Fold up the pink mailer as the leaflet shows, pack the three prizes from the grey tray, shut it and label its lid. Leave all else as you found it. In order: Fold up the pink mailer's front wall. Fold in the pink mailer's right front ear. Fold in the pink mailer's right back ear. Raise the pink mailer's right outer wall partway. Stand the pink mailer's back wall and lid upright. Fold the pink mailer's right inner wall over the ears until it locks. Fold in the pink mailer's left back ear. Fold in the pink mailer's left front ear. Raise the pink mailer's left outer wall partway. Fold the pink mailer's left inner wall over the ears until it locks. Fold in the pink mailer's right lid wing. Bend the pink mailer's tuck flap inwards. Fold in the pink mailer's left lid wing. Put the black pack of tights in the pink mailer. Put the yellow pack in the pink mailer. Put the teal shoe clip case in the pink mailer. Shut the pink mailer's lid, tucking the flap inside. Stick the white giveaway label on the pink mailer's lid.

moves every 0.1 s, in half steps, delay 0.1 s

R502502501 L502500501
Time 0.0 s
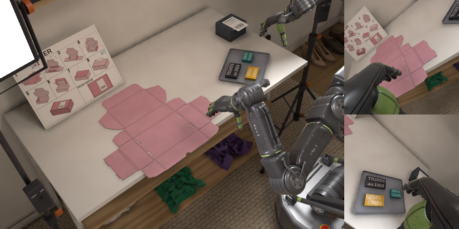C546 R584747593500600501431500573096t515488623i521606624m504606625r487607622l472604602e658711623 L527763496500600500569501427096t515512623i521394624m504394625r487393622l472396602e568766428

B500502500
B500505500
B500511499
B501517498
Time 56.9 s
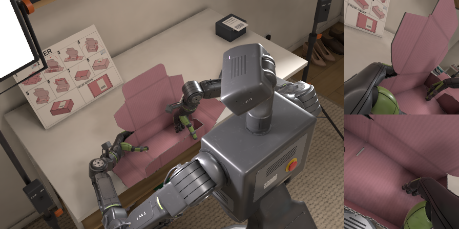C546 R488793508519592466442539572096t515488623i521606624m504606626r487607622l473603603e565755532 L443790499588531537537506407081t515501625i521403625m504406626r488405622l473405607e441775390

L505520496526498519500i500505501
L503512500i500505500
L502506501502500501500
hold
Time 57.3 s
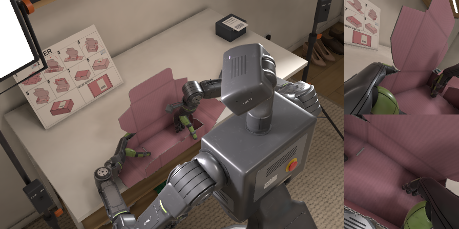C546 R489793508519592466442539572096t515488623i521606624m504606626r487607622l472603603e565755532 L445794498582536544536527411081t515501625i521405626m504406626r488405622l473405607e447780389

hold
Rm501506499
hold
Li499504500
hold
L502504501503500502500
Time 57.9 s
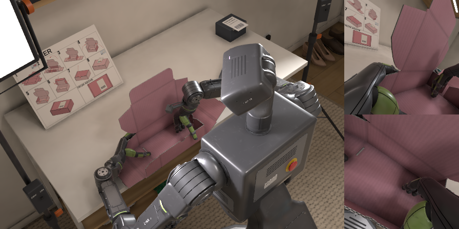C546 R489793508519592465442539572096t515488623i521606624m504606625r487607622l472603603e565755532 L445794498582536544536527411080t515501625i521406625m504406626r488405622l473405607e447780389

Rm500506500 L502508501510498507500
L503510500516498512500
L504512501520496513500i500503501
R508512493500498500500 L503512502517496510500i501503501e519512504
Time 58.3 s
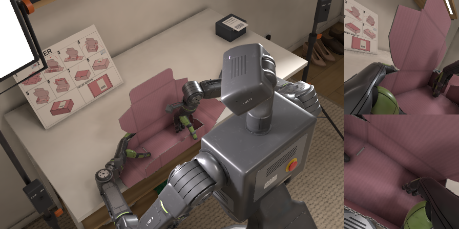C546 R489793508519592465442539572096t515488623i521606624m504606625r487607622l472603603e565755532 L444795498579537549535537414080t516501625i520406625m504406626r488405622l473405607e449782390

R514500485514498511500 L503512500510498507500
R517478480525500521500t501501500 L503510500t495500500
R514440485527500525500t500501500m500499500 Lt492500499
R509418492521500518500t500499500m500495500 Lt490500499
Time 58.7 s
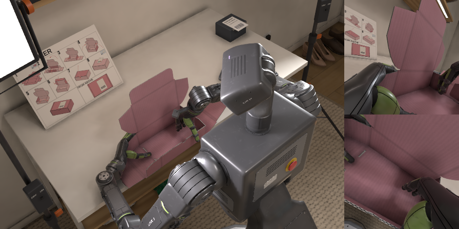C546 R491789505509597478438522575096t515488623i521606624m504612625r487607622l472603603e567755532 L444796499577538552535543417080t521501625i521406626m504406626r488405622l473405607e451783390

R502410497t500499500e478446523 Lt489500499
R512422511504490505500t500516501i500491501m500487500r500490500l500492504e506430532 Lt488500499
R539450544508464509500t500518501i500488501m500487500r500488500l500490505e588444533 Lt487500499i501502500
R568474570512444514500t500515501i500486501m500487501r500489500l500490505e657458520 Lt486500499
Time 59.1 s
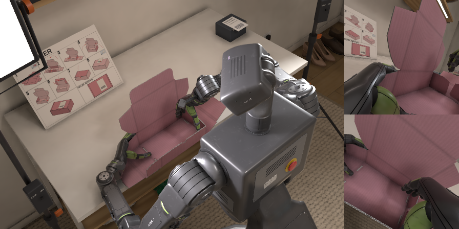C546 R493772507501599487432510573088t515497624i521600625m504601625r488601622l473598606e566745537 L444796499577537552535543417079t521500624i521406626m504406626r488405622l473405607e452783390

R579482578515438516500t500512500i500488500m500487500r500489500l500489502 Lt485500499
R578484576516438519500t500507500i500488500m500488500r500489500l500491501 Lt485500499
R571488572516440519500t500503500i500501500m500498500r500493500l500497500 Lt484500499
R564494568513444520500t500514499i500496500m500498500r500494500l500499500 Lt483500499
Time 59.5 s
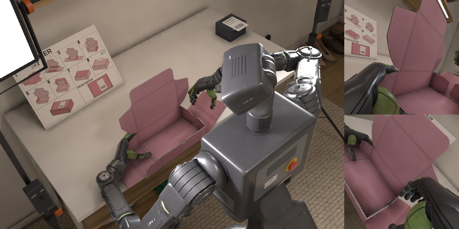C546 R509767524493600497406494535059t515511624i521584626m504585625r488587622l473585609e603736537 L444796498577537552535543417079t519500624i521406625m504406626r488405622l473405607e451783390

R552504558510452520500t500505500m500498500
R539514549509460522500t501515498i500488499m500494499 Lt482500498
R532518544506464522500t500494501i500498500m500496500 Li501502501
R529522541505466524500 Lt481500497
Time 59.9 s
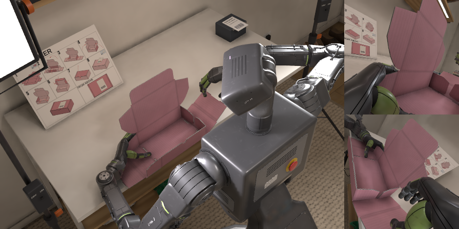C546 R519768536478598499402478500043t516522623i521578625m504582625r488582622l473584609e625727528 L444795498577537551535542416079t519500625i521406625m504406626r488405622l473405607e451783390

R524528538504468525500 Lt481500497
R523532537502468524500 Lt480500497i501502500
R525534541503464527500e492542497 Lt480500497
R530540547503458532500e477566501 Lt479500497
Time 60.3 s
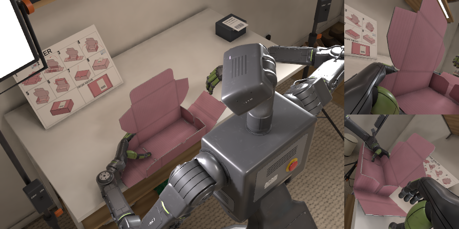C546 R524774546459591492413459473053t515513625i521581626m504581625r488582622l473584609e629731525 L445795498577537552536542417079t518500624i521406625m504406626r488405622l473405607e451783390

R531544548504456535500e462572507 Li502502500
R525538543503462532500e450562513 Lt478500497
R516528532503470522500
R506514515503484510500 Lt478500497
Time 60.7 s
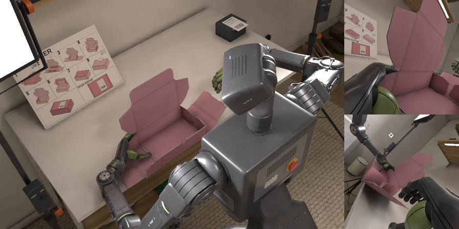C546 R529781554443580481434442452053t515513625i521581626m504581625r488582622l473584609e622742526 L445795498578537551536542416080t517501624i521406625m504406626r488405622l473405607e451783390

Lt477500497
hold
R498502499500500500500 Li501502501
hold
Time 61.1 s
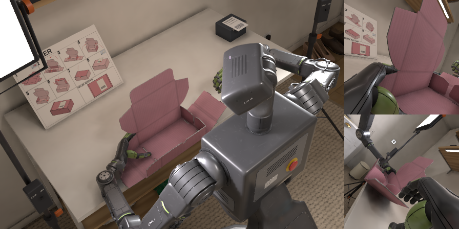C546 R530781555442579480437441449053t515513625i521581626m504581625r488582622l473584609e619745527 L445795498578537551536542416079t517500625i521406625m504406626r488405622l473405607e451783390

Lt476500496
R498512499499500502500
R492534497496500505500
R486554495493500510500e475544494
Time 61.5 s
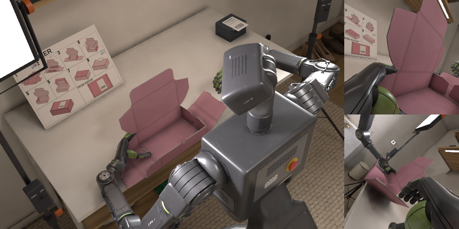C546 R529784555441578478439439450053t515513625i521581626m504581625r488582622l473584609e617747526 L445795498578536551536542416080t516500625i521405626m504406626r488405622l473405607e451783390

R485560494490500510500e467556488 Lt476501496
R478550486491500508500t500502500i500499500r500498500l500498500e468554486
R457520468494500508500t500506499i500497500m500498500e481540486 Li501503500
R442488454493500510500t500501500i500499500m500499500r500497500l500497500e489532484 Lt477501496
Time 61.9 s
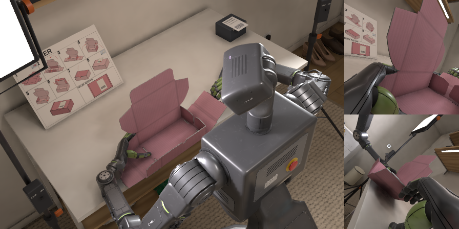C546 R525793552436572474443432453051t515514625i521580626m504581625r488581622l473583609e612756524 L445795499578536551536542416080t516501625i521406626m504406626r488405622l473405607e451783390

R442464454493500510500t500508499i500495500m500497500e495522486
R447452458493500510500t500512498i500493499m500495499r500497500l500497500e498510493 Lt478501496
R448448459493502510500t501515497i500491498m500494499e497506498
R445454457494502508500t500496500i500501500m500499500r500497500l500498500e492508497 Lt478502496
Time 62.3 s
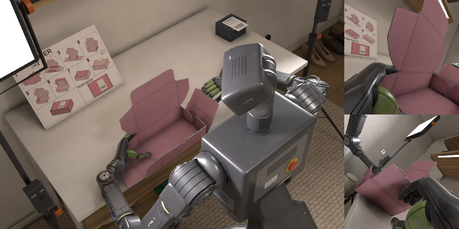C546 R512785542431566470448426457035t515525623i521574625m504576625r488578622l473580609e611761522 L445795498578537551536542416079t516500625i521406625m504406626r488405622l473405607e451783390

R439468452496500505500e486510499 Lt479502496
R434484448t499491502i500504501l500499500e477514501 Li500501500
R434504448500502503500m499501501e474522495
R443518456504504501500t500498500i500502500m500501500r500501500l500501500e476520495
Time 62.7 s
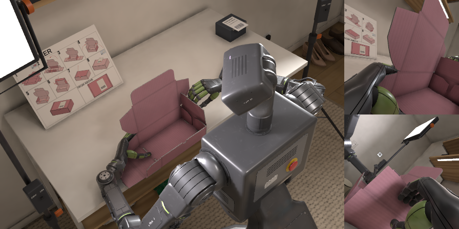C546 R499779531429563469450424459041t515519624i521574625m504576625r488576622l473578609e607763522 L445795498578537551536542416080t516501624i521406625m504406626r488405622l473405607e451783390

R463528470512504491500t500499500l500501500
R478528483518506486500i500505501
R488522493524510488500i500504501
R491514498526512492500 Li501501500
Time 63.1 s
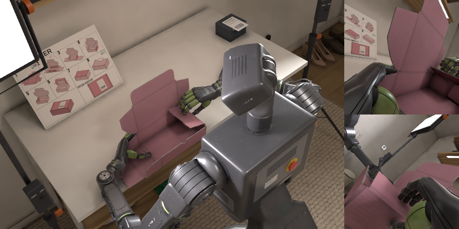C546 R492783526432570479444431454044t515517624i521577625m504576625r488577622l473579609e604765522 L445795498578537551535542416080t516501624i521406625m504406626r488405622l473405607e451783390

R492510501528514493500
R492510501528514493500t500502500i500498500r500495500l500495500 Lt480502497
R494512501530512493500t501507499i500495499m500499500
R494512501533512492500t501508499i500494499 Lt480501497
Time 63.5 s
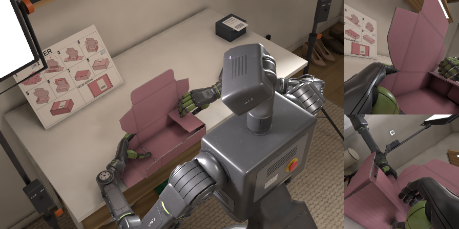C546 R490785526434575500436444447045t515518624i521579626m504576625r488574622l472576609e608760524 L445795498578537551536542417079t516500624i521406625m504406626r488405622l473405607e451783390

R493512502535512493500m500498500
R492514504535510493500i500494500r500499500l500499500
R493518502534508491500t499503500l500498500
R493522502534508488500t499503500i500495500m500499500r500498500
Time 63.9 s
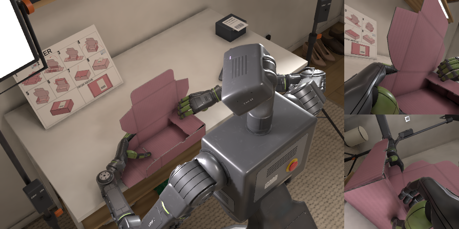C546 R490787527439575525429462440037t516523624i521577625m504575625r488572622l472574609e609754528 L445795498578537551535542417079t516500624i521406625m504406626r488405622l473405607e451783390

R495528504534506488500m500499500 Li501502501
R496534505534506485500t500503500 Lt480502497
R498536506535506483500t501504500i500496500m500498500r500498500l500498500
R500530507529504484500t501504499i500495499m500497500l500497500
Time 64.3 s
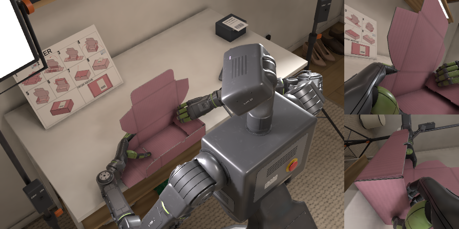C546 R489792528447571546424485436033t515526624i521574625m504574625r488570622l472572609e607757527 L445795498577537552536542417079t516500625i521406626m504406626r488405622l473405607e451783390

R501520506518502489500t501505499i500494499m500497500r500498500l500497500 Lt480503496i500502500
R501510506509502492500t501506499i500494499m500497500r500498500l500497500
R504506505506500492500t500506499i500495500m500497500
R504506505506500492500t500507498i500494499m500497499r500498500l500498500
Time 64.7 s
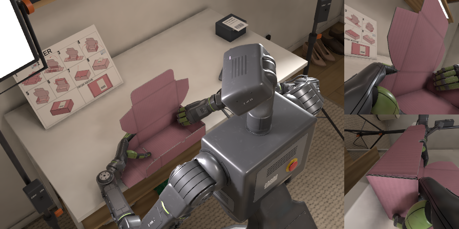C546 R489794529453568556423498436024t516531623i521570625m504570625r488567622l472569609e604761525 L445795498577537552536542417079t516500624i521406625m504406626r488405622l473405607e451783390

R502506504506500492500t500507498i500493499m500497499r500497500l500498500
R502506504506500492500t501507498i500491498m500497499 Lt480502497
Rt501507498i500490498m500497500 Lt480501497
Rt501508498i500489498
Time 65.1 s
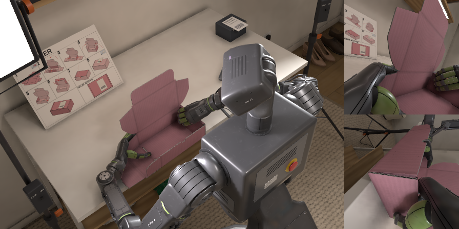C546 R490794530455568558423505436020t516534622i520570625m504567624r488564622l472567609e602761526 L445795498577536552536542417079t516500624i521406625m504406626r488405622l473405607e451783390

Rt500509498i500488498 Lt479501496
Rt500510497m500497499
Rt500511496i500488497
R502506504495502504500t501514495i500485496m500495498r500498500l500497500
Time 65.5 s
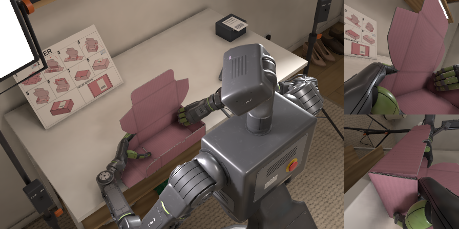C546 R490794530455568558423505436019t516534623i520569625m504566625r488564622l472567609e602760526 L445795498578536552536542417079t516500624i521406625m504406626r488405622l473405607e451783390

R504506505489502512500t501515495m500495499 Lt479500497
R505506506485500516500t501516494i500485496
R505504506484500518500t502517494i500484496m500494498 Lt479499497
R504504508486500519500t502517494m500493498r500495498
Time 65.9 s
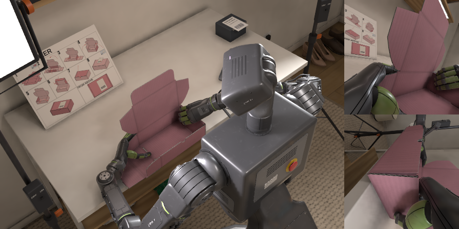C546 R490794530449568553423492436017t514535622i521569625m504567625r488564622l472564609e606760525 L445795498578536552536542417079t516500624i521406625m504406626r488405622l473405607e451783390

R504504508486500519500t503518493i500483495m500492497
R502502507484502518500t504520493i499483495m500491497l500499500
R504502505484502518500 Li501502501
R502500507489500514500t506522492i499483495m500490497r501492497l501498500 Lt479501497
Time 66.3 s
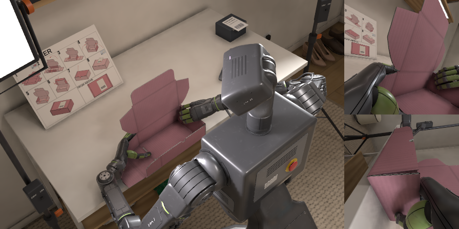C546 R490795530440566545425475438016t513535622i521566625m504566625r487565622l472564609e610758525 L445795498578537551535542417078t516499624i521405625m504406626r488405622l473405607e451783390

R502500507t507523491m500490496
Rt508524490i499483494
Lt480503496i501504500
Rt508525489m501489495l500496499
R500506507498502503500t508521492i499485495m501491496 Lt480504496i501504500
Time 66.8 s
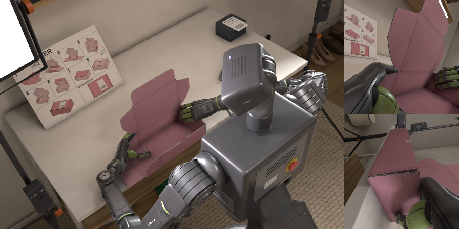C546 R491795530438566543427471439015t513535622i521566625m504566626r488566623l472565610e611756526 L445795499578536551535542417078t516498624i521405625m504406626r488405622l473405607e451783390

R498514509496500505500t508515495i499488496m500492497r500492497 Li501504500
R498522509496500505500t508512497i499490497m500493497r500493497l500497500
R500528510t508510497i500491497m500494497 Li501505501
R500536510t509508498i500492497r500494498 Li501505501
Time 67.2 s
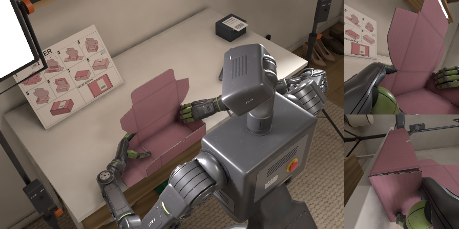C546 R490795530436564542428468438016t512535622i521566625m504566625r487566622l471566610e610754527 L445795499577537552536542417078t515498624i521404625m504406626r488405622l473405607e451783390

R500542510t504509498i500493498m500495499r500497499
R501542508t504509498m500496499 Li501506501
Rt504508498 Lt481505497i502506501
Ri500494499 Li502507501
Rr501497499l502496499 Lt482505496
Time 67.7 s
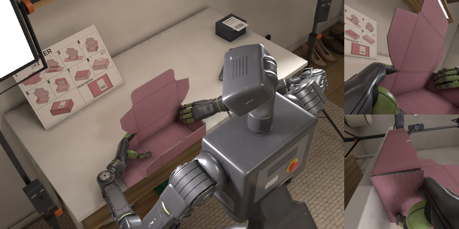C546 R490795530435563542429467438017t512534623i521566625m504567625r487567622l471566610e610753527 L445795498577536552536542417077t515498625i521404625m504406626r488405622l473405607e451783390

Rt504507499 Lt482506496
R501542508
R501546508r500498499l501497499 Lt482506496i502507501
Rl501498500
Li502508501
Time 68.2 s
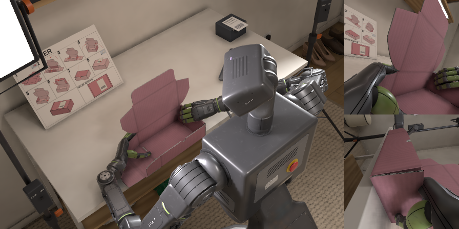C546 R490796530435564541429466439018t511533623i521566625m504567625r487567622l471567609e610753528 L445795499577537552536542417078t515498624i521405625m504406626r488405622l473405607e451783390

Rr500499500l502498500
hold
Lt482505496
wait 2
R501546508 Lt481504496i501508501
R501550508 Lt482504497
R501552508 Lt482503496
Lt482504496i502509501
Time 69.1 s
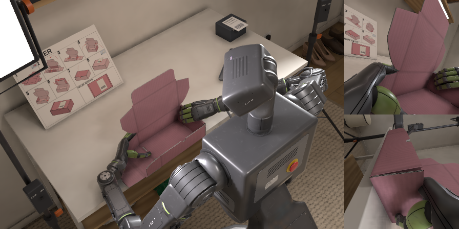C546 R490796530435564541428466439018t511533623i521566625m504567625r487568622l472568610e609753528 L445795499577536552536542417078t515498624i521405625m504406626r488405622l473405607e452783390

Lt481504496
Lt483505497
Lt484505497
Lt485506497
Lt486506497
R503542510t506517494i499489497m500493498r501497499
R503530510t508529487i499482494m501490497r501495499 Lt487507497i501509501
R500516510t508532485i499481493m501489496l501497499 Lt487507497
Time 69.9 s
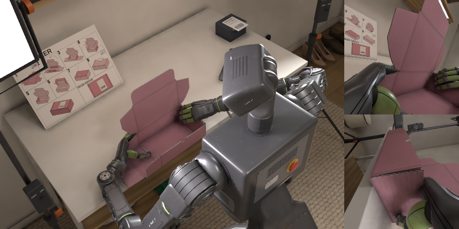C546 R490796530436565540428466439018t511534623i521566625m504567625r487568622l472568610e609753528 L445795499577537552536543417078t516499624i521405625m504406626r488405622l473405607e452783390

R500502510t508530487 Lt488507497
R500498507508502496500t503514495i500491497m500495498r500498499l500499500 Lt488507497
R498498506515502486500t499499500i500501500m499500500r500501500l500500501 Lt489506497
R498500503521502478500t499497500i500502500m499502500r500503500l500503500 Lt488507497
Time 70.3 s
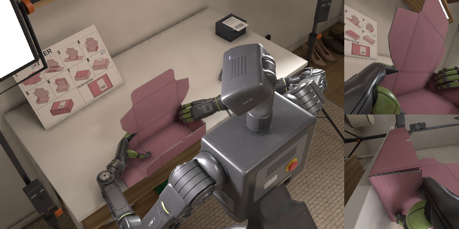C546 R490795531438566542427471438017t512535623i521566625m504567625r488567622l472567609e610754527 L445795499577537552536543417079t517500623i522407626m504406626r488405622l473405607e452783390

R498500503523502475500m500502500 Lt490507498i500507500
R497502500522502474500m500501500r500501500
R497502500521500475500r500499500 Lt490507498i499506500
R497502500516500482500
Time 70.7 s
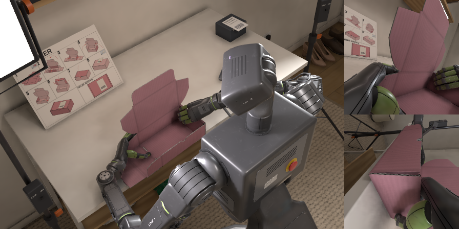C546 R490795531450568553424494436023t511532623i521571625m504569625r488570622l472570609e606759526 L444795499577537552536543417079t517501623i522408625m504406626r488405622l473405607e452783390

R500504500 Lt490508498i499505501
Ri500496500m500499500 Li499504501
Rt503497501i500498499r500498500l500499500
Rt504500502i500499500m500495500r500495500l500495500 Lt490509497i500503500
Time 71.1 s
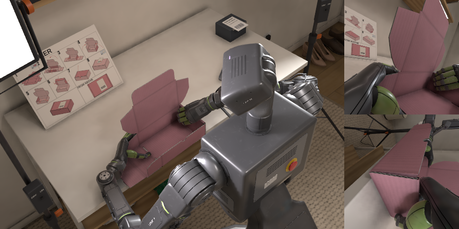C546 R490795531455568558424505436023t511532623i521571626m504569625r488569622l472570609e603760526 L444795499577537552535544417079t517501623i521408626m504406626r488405622l473405607e452783390

Rr500495500 Lt489509497i500503500
Rt501503501i501500500m501500500r500495500l500495500 Lt489510497i500502500
Rt500505500r500495500l500495500
Rt500505500r500495500l500495500 Li500502500
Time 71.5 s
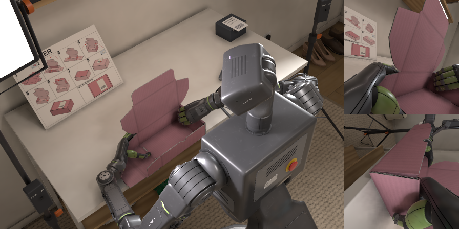C546 R490795531455568558424505436023t515532625i521572626m504568626r488563622l472565609e603760526 L444795499577537552535544417079t517501623i521408626m504406626r488405622l473405607e452783390

Rt500505500i500499500r500500499l500495500 Li500501500
Rt500501500r500502499l500501500
Rt502515494i500491498m500495498l500506500 Li500501500
Rt503528487i499483496m500491497r500499499
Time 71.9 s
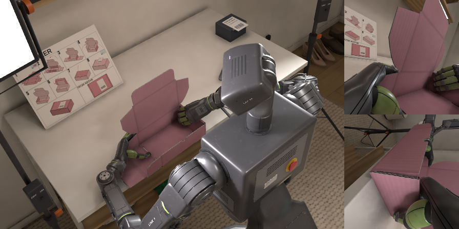C546 R490795531455568558424505436020t515536625i521573626m504569626r488564622l473561609e603760526 L444795499577537552535544417079t517501623i521407625m504406626r488405622l473405607e452783390

Rt505535481i499479494m500488496r500496499 Li500501500
R500504500495500504500t504533482r500495499 Li500500501
R500502500489500512500i500480494 Li500500501
R501502498485500516500i500484495
